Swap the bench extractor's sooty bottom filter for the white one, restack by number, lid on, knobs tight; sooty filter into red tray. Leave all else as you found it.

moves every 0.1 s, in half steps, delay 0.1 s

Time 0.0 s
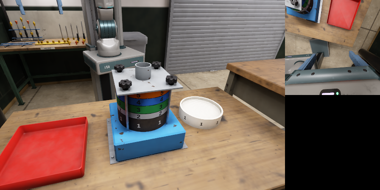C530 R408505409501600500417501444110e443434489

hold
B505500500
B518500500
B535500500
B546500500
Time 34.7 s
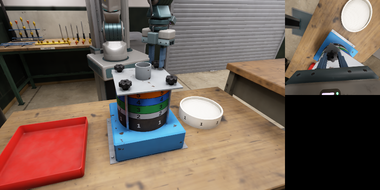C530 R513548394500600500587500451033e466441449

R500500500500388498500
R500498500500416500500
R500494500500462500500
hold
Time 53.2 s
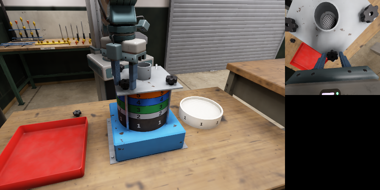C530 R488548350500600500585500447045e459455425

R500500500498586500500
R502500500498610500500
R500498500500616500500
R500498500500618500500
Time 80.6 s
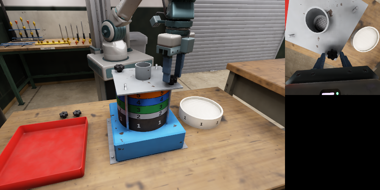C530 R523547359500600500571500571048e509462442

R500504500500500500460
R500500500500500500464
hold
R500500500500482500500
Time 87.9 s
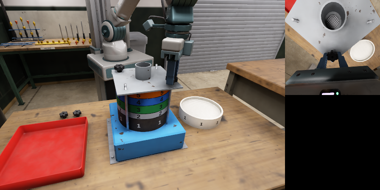C530 R523549359500600500531500595033e505460440

R498500499502380501500
R498502499502380501500
R498502499502382501500e479494489
R498502499502382501500
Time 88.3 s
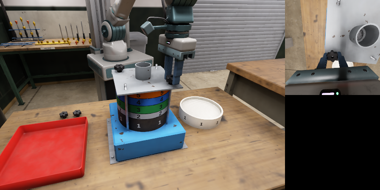C530 R523548359501600500447501585033e498458437

R498502499502382501500
R498502499501382504500
R500502498501382504500
R500502498501382504500
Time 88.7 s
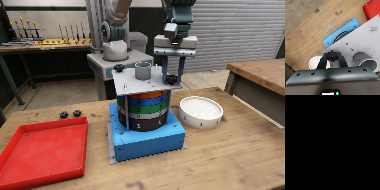C530 R523548360501600500403501525033e493456435

R500502498501382504500
R500502498501382504500
R500502498501382504500
R500502498499382504500
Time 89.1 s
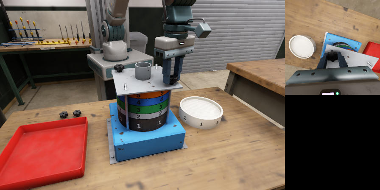C530 R523548360501600500425501433033e487456432

R500502498499382502500
R500502498499382502500
R500502498499382502500
R500502498499382502500
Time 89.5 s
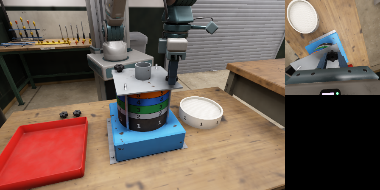C530 R523548359501600501492501400033e481456429

R500504498499382502500
R500504500498382500500
R500504500498382500500
R500504500498412500500
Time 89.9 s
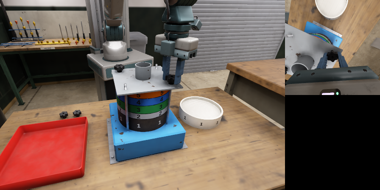C530 R523548359500600501579500438033e476457426

R500504500498458500500
hold
hold
R500500500500500500500
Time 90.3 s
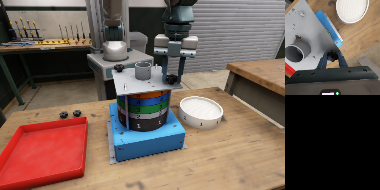C530 R523548359500600501597500474033e473458424

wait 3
R500500500500502500512
hold
R500500500500500500500
hold
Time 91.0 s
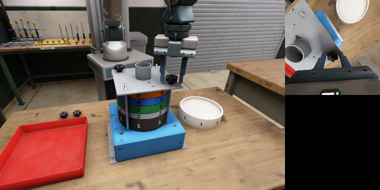C530 R523548359500600501597500474045e473458424

R500500500500506500500
R500502500498546500500
R500502500498590500500
R500502502498612500500
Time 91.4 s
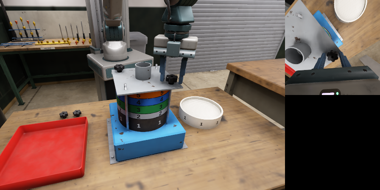C530 R523548359500600500592500461045e474457425

R500500500498616500500
R500500500500618500500
R500498500500618500500
R500498500498618500500
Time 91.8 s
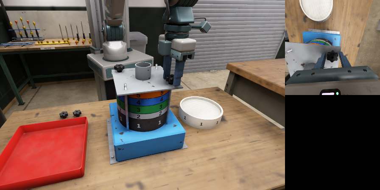C530 R523548359500600500532500405045e479456428

R500500500498618500500
R500500500500616500500
R500500498500616500500
R500500500498618500500
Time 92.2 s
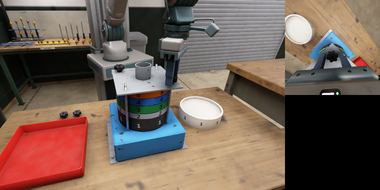C530 R523548359500600500448500415045e485456431

R500500502498618500500
R500500500498618499500
R498500499500618498500
R498500500500616500500
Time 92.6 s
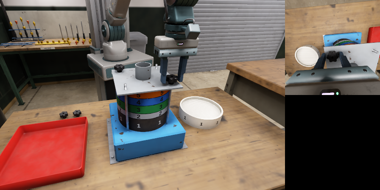C530 R523548359500600500401500485045e491456434

R500498500500616500500
R502500500498618500500
R500500500498618500500
R500500502498618500500
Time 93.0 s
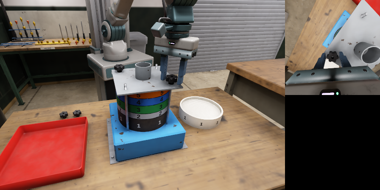C530 R523548359500600500425500566045e496457436

R500500502500618498500
R500500500500618498500
R498500499498616500500
R500498500498616500500
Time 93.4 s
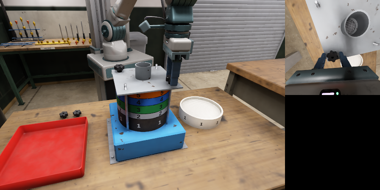C530 R523548359500600500503500600045e502459439

R500498502498612500500
R500500500500574500500
R500500498500530500460
R500500500500506500460
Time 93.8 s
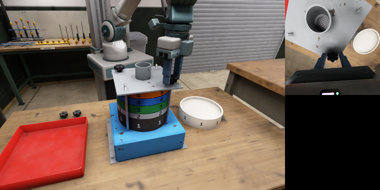C530 R523548359500600500569500572045e508462441

R498500500500498500466
hold
R498500500500494500500
R498500500500456500500
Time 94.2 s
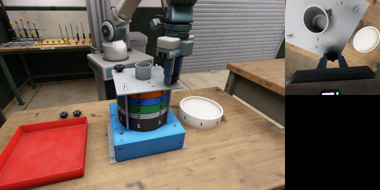C530 R523548359500600500571500571033e508462441

R498500500500412500500
R498500500500388500500
R498502500500382502500
R498502499502382501500
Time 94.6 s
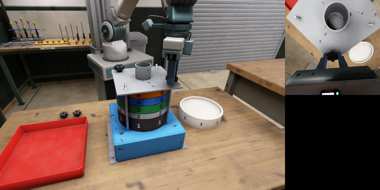C530 R523548359500600500535500594033e504460440

R498502499502382501500
R498502499502382501500
R498502499502382501500
R498502499502382501500
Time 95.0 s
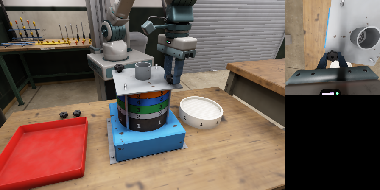C530 R523548359501600500442501581033e497457437

R498502499500382502500
R498502499501382504500
R500502498501382504500
R500502498501382504500
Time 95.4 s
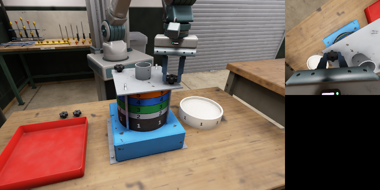C530 R523548360501600500400501507033e491456434

R500502498501382504500
R500502498501382504500e485502489
R500502498501382504500
R500504498499382504500
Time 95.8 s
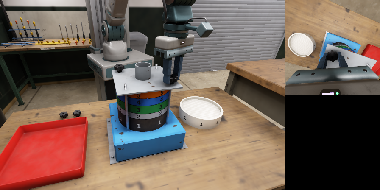C530 R523548360501600500430501428033e486456432

R500504498499382502500
R500504498499382502500
R500504498499382502500
R500504498499382502500
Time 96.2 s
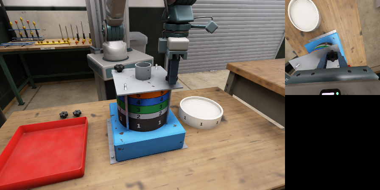C530 R523548359501600501499501400033e480456429

R500504500499382502500
R500504500498382500500
R500504500500388500500
R500504500500426500500
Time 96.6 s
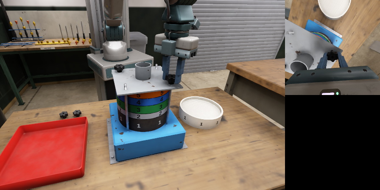C530 R523548359500600501576500435033e475457425

R500504500498470500500
hold
hold
R500500500500500500500
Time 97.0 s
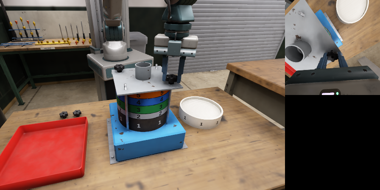C530 R523548359500600500597500474033e473458424

hold
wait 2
R500500500500502500512
hold
hold
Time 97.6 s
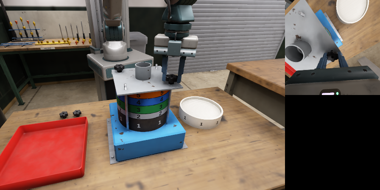C530 R523548359500600500597500474044e473458424

hold
R500500500500514500500
R500502500498558500500
R500502500498598500500
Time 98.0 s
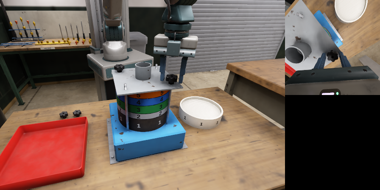C530 R523548359500600500594500465045e473458424

R500502502500616500500
R500500500500618500500
R500500498498618500500
R500500500498618500500
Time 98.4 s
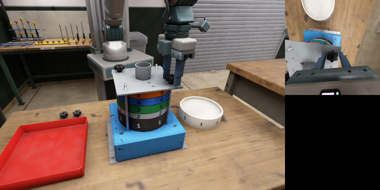C530 R523548359500600500536500407045e478456427

R500500502500618500500
R500498500500616500500
R500498500500616500500
R500500500498618500500
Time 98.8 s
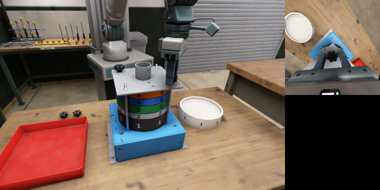C530 R523548359500600500452500412045e484456430

R500500500498618500500
R500500500500618500500
R500500500500618500500
R500500500498618500500
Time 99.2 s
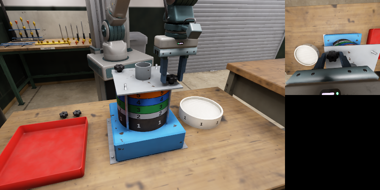C530 R523548359500600501402500481045e489456433

R500500500498616500500
R498500500498616499500
R498500500498618499500
R500500500500618500500
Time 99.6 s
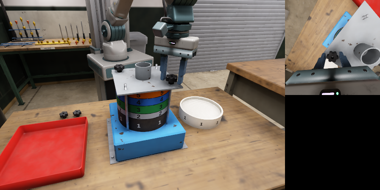C530 R523548359500600500422500563045e495457436

R502500500500618500500
R500500500498618500500
R499498502498618500500
R500500500498616499500
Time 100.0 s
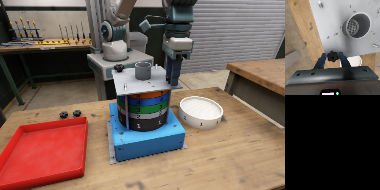C530 R523548359500600500498500600045e501459438

R502500500498616499500
R500500500500604500500
R500500500500560500500
R500500498500520500460
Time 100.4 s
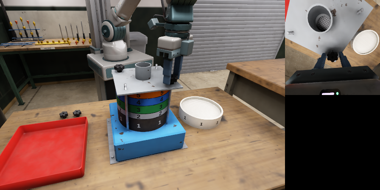C530 R523548359500600500565500576045e507461441

R498500500500502500460
R500500502500498500461
R498500500
R498500500500484500500
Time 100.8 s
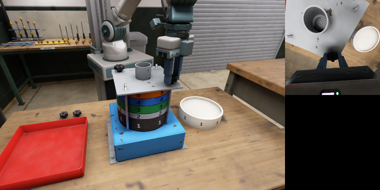C530 R523548359500600500571500570033e508462441

R498500500500442500500
R498500500500402500500
R498500500500386502500
R498500499500382502500
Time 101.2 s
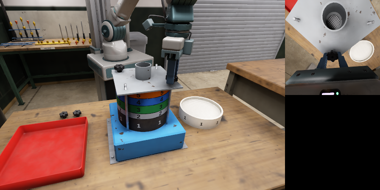C530 R523548359500600500529500596033e505460440

R498500499502382501500
R498500499502382501500
R498500499502382501500
R498500499502382501500
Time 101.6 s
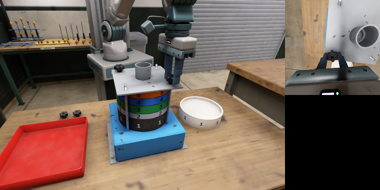C530 R523548359500600500445500584033e498458437

R498502499500382502500
R498502499500382502500
R498502499502382501500
R500502498500382502500
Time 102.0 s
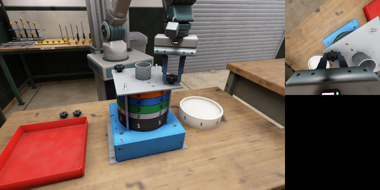C530 R523548360501600500401501512033e492456435

R500502498501382504500
R500502498501382504500
R500502498501382504500
R500502498501382504500
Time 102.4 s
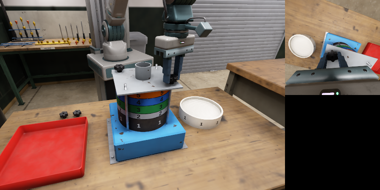C530 R523548360501600500427501431033e486455432

R500502498500382502500
R500502498500382502500e485504489
R500502498499382502500
R500502498499382502500
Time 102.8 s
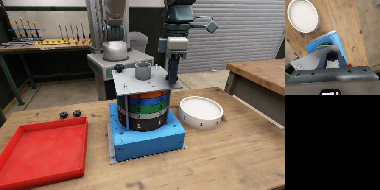C530 R523548359501600501506501400033e481456429

R500502498499382502500
R500502500499382502500
R500502500498382500500
R500502500500398500500
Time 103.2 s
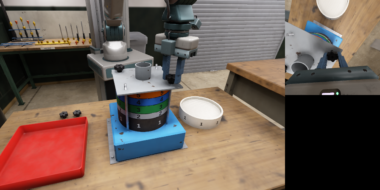C530 R523547359500600501580500440033e476457426

R500502500500440500500
hold
hold
R500502500498500500512
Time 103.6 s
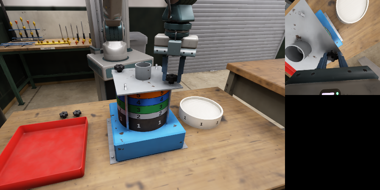C530 R523547359500600501597500474033e473458424

hold
R500502500500502500500
R500500500500536500500
R500500500500582500500
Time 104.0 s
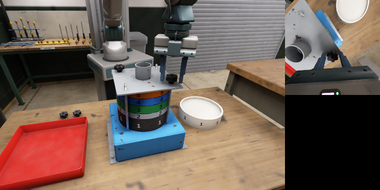C530 R523548359500600500596500471045e473458424

R502500501500610500500
R500500500498618500500
R500500500498618500500
R500498500498618499500
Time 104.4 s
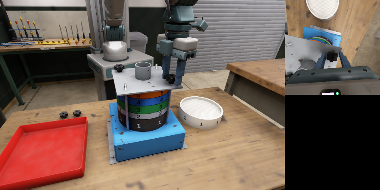C530 R523548359500600500556500417045e478457427

R500498500500618498500
R498498500500618500500
R500500500500618500500
R500500500498616500500
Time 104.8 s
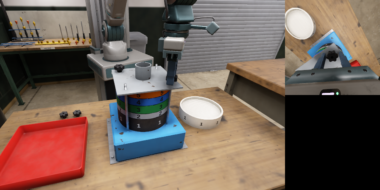C530 R523548359500600500461500408045e483456430

R500500500500616500500
R500500500500618500500
R500500500500618500500
R500500500498618500500
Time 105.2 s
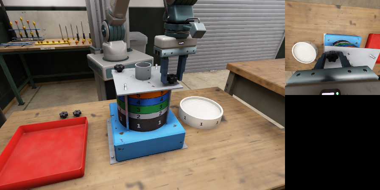C530 R523548359500600500405500470045e489456433

R498500500498618500500
R500500500498618500500
R500500500500616500500
R500500500500616498500
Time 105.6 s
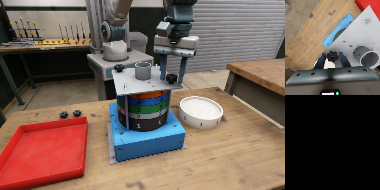C530 R523548359500600500410500545045e495457436

R498500500498618499500
R498498500498618500500
R500498500500618500500
R502500500498618500500
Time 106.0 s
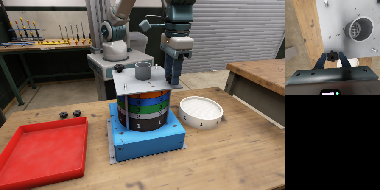C530 R523548359500600500487500599045e500458438

R500500500498618500500
R500500500498616500500
R500500500500582500500
R500500500500536500460
